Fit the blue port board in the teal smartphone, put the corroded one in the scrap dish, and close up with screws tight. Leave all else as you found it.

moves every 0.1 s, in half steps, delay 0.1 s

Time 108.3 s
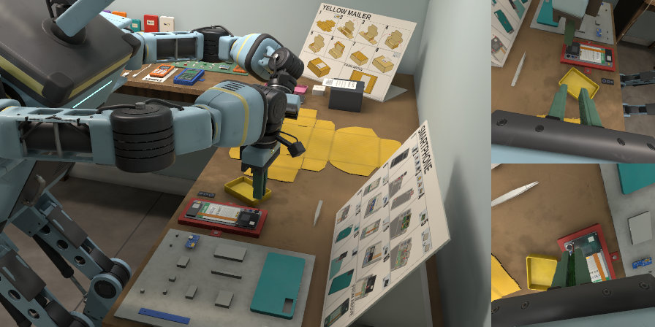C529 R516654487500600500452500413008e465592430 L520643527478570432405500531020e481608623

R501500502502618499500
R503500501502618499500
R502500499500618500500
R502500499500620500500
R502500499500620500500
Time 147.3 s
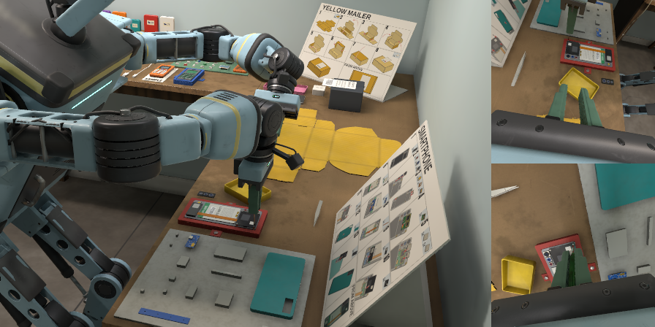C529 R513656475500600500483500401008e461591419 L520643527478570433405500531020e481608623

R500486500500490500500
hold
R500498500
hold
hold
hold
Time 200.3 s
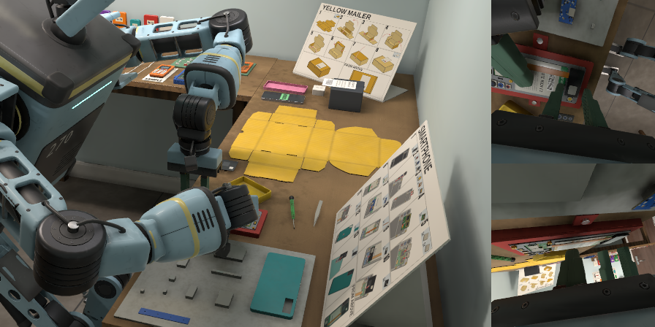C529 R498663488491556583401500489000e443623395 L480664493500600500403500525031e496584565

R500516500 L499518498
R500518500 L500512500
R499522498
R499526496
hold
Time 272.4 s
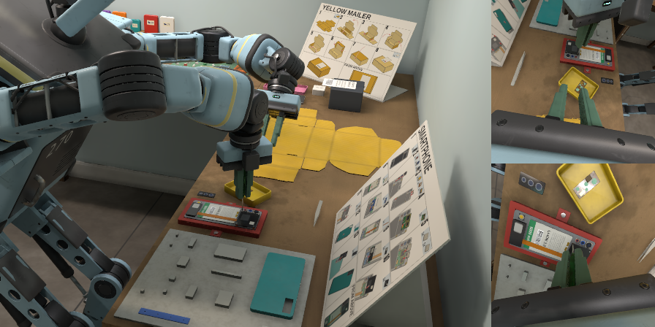C529 R507655489500600500592500539008e461573434 L520643527477570433405500531020e482609623

R498494501500408500500
R500498500500386500500
R499500498498382501500
R499500498498382501500e504516494
R500500500500382500500
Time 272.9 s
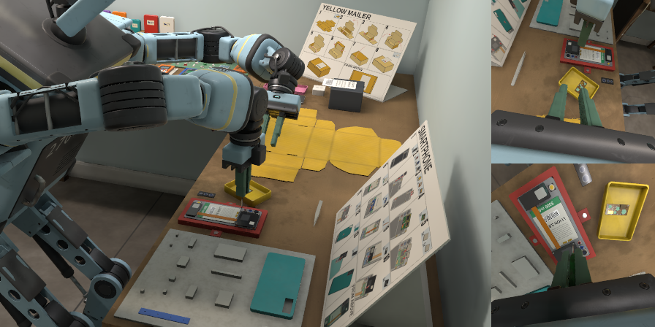C529 R506654489500600500536500593008e462577431 L520643527477570433405500531020e482609623

R500500500500382500500
R499502498500382500500
R501500497500382500500
R502500499500382500500e502516493
R500500500498382501500
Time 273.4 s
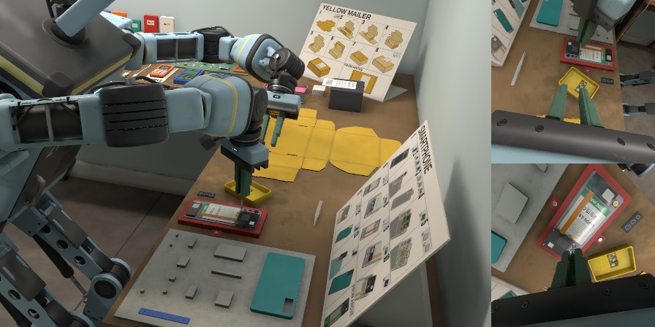C529 R507654489500600500432500573008e463582428 L520643527477570433405500531020e481609623

R500500500498382501500
R502500499500382500500
R504500499500382500500e501510497
R502500499500382500500
R501500502500382500500
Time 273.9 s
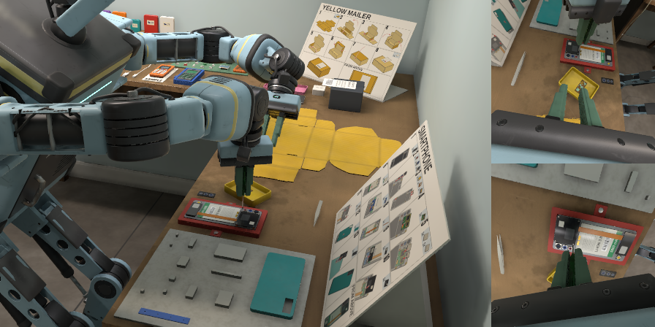C529 R507654488500600500404500470008e463586427 L520643527477570433405499531020e482609623

R501500502498382501500
R501500502498382501500e503506501
R501500502500382500500
R501500502500390500500
R500500500500432500500
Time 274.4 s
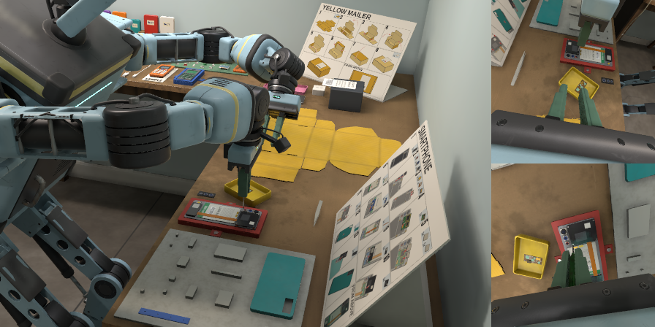C529 R507654489500600500485500401008e464589427 L520643527477570433405499531020e482609623

R500500500500476500500
hold
hold
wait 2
R496504501
R494506500
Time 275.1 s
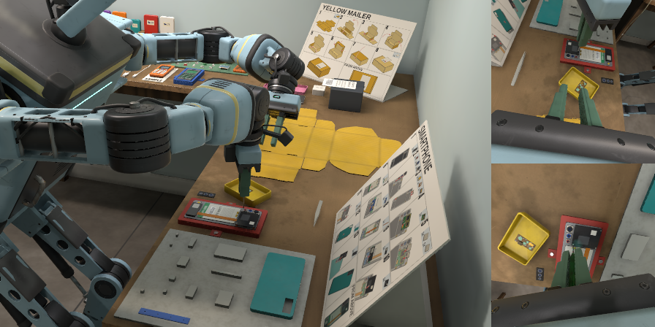C529 R507654489500600500515500401008e464591426 L520643527477570433405500531020e482609623

R497510499
R500512500500508500500
R500508500500550500500
R500504500500594500500e499488503
R500504500500616500500
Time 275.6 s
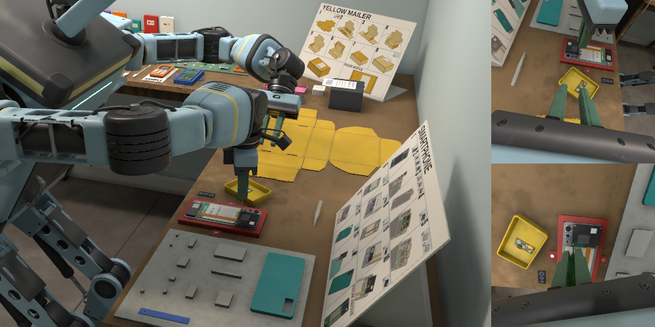C529 R507655489500600500500500400008e464591426 L520643527477570433405500531020e482609623

R502504499500620500500
R501504497500618500500
R501504497500618500500e500488500
R499504498500618500500
R499504498500620500500
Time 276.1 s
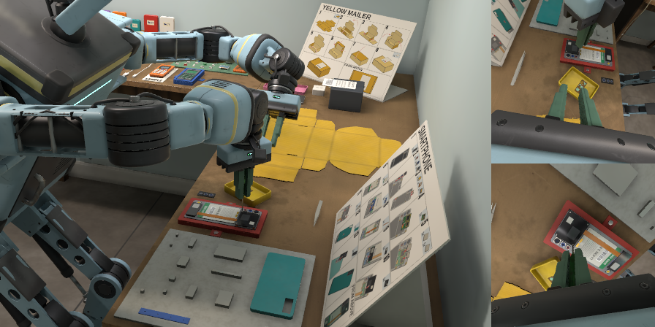C529 R507655489500600500411500455008e464588427 L520643527477570433405499531020e481608623

R499504498500620500500e500488506
R499504498500618500500
R499504498500618500500
R499504498500618500500e498482507
R499504498500620500500
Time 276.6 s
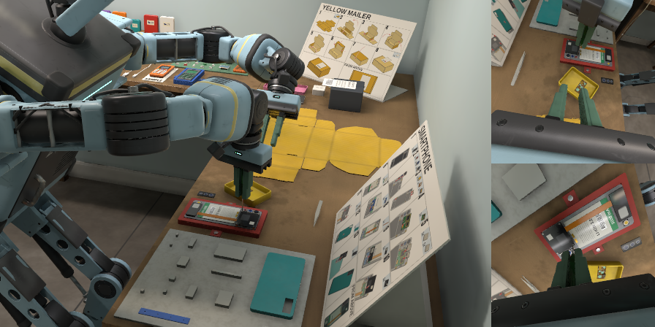C529 R507655489500600500421500561008e463585428 L520643527477570433405500531020e481609623

R499504498500620500500
R500504500500618500500e497480510
R500504500500618500500
R500504500500618500500 L500500500
R499504498500618500500
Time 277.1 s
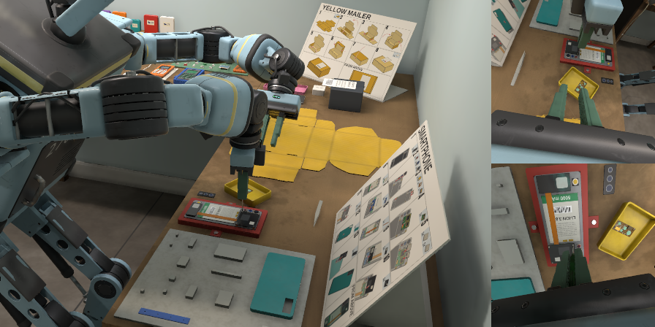C529 R507655489500600500521500598008e463579430 L520643527477570433405500531020e482609623

R499504498501620502500e496478514
R501504497501610502500
R501496497500568500500
R501488497497516499500
R500488500500456500500
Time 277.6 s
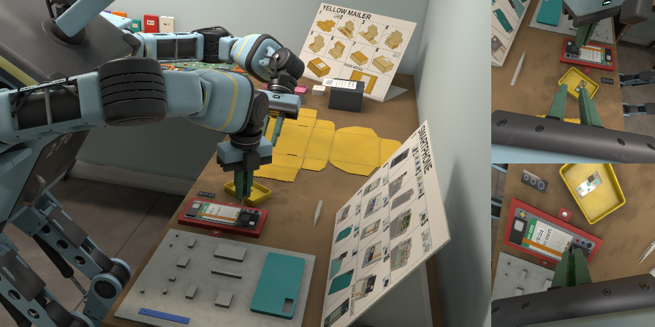C529 R507655489500600500592500539008e462574433 L520643527477570433405500531020e482609623

R500494500500406500500
R502500499500386500500
R501500502498382501500
R501500502498382501500e502514495
R501500502500382500500
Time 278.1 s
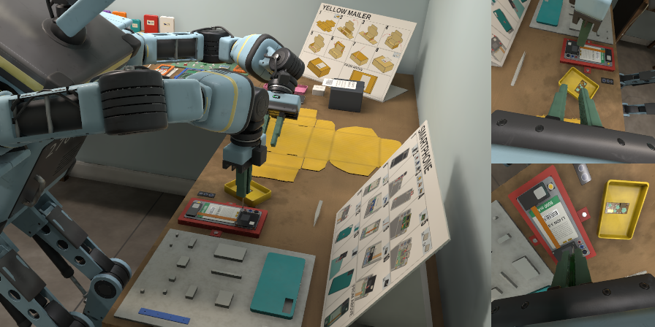C529 R507654489500600500537500593008e462579430 L520643527477570433405500531020e482609623

R498500501500382500500
R500500500500382500500
R500500500500382500500
R498500501500382500500
R498500501500380500500e501508497
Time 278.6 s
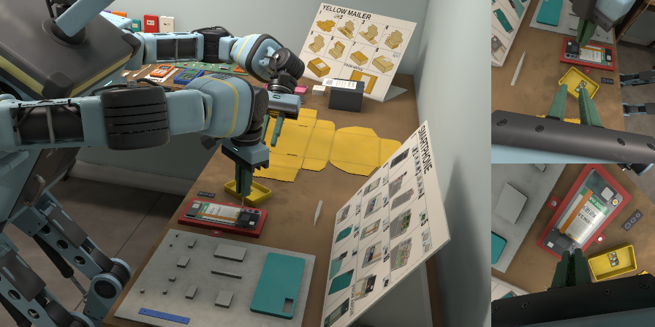C529 R507654489500600500433500574008e463583428 L520643527477570433405500531020e481609623

R500500500498382501500
R500500500498382501500
R500500500500382500500
R500500500500382500500
R500500500500382500500
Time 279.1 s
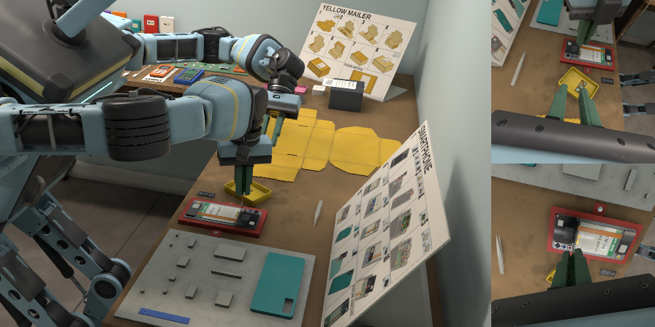C529 R507654489500600500404500471008e463587427 L520643527477570433405500531020e482609623

R500500500498382501500e502504499
R500500500498382501500
R500500500500384500500
R499502498500392500500
R500500500500430500500
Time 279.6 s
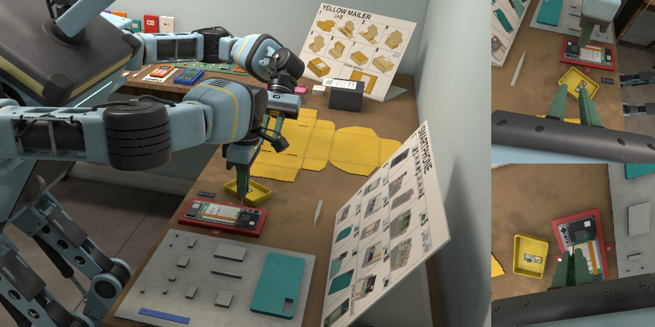C529 R507654489500600500483500401008e464590426 L520643527477570433405500531020e482609623

R500500500500474500500
hold
R500500500500500500500
hold
R501502502
R503506501
R502510499
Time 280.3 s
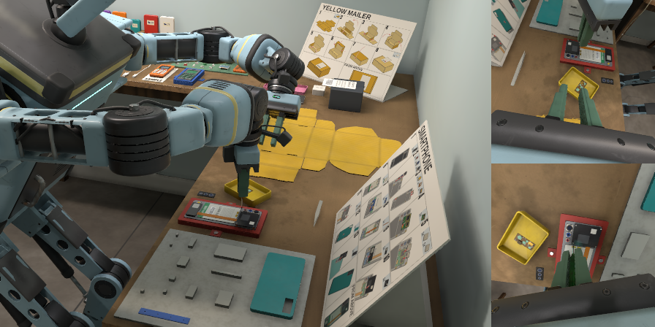C529 R507654489500600500515500401008e464591426 L520643527477570433405500531020e482609623

R500510500500504500500
R500508500500542500500
R500504500500586500500e498488501
R499504498500608500500
R497504499500614500500
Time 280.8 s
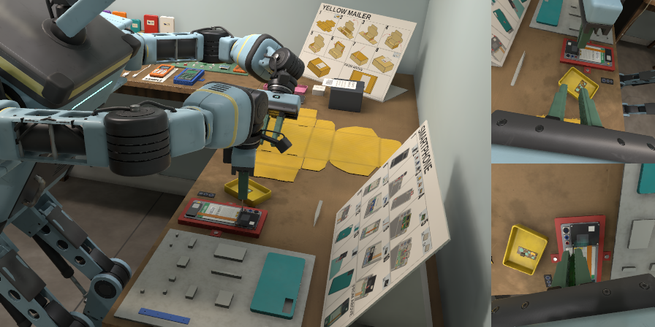C529 R507656489500600500483500402008e464591426 L520643527477570433405500531020e482609623

R497504499500614500500
R497504499500614500500
R497504499501614502500e501488502
R497504499501614502500
R500504500500616500500
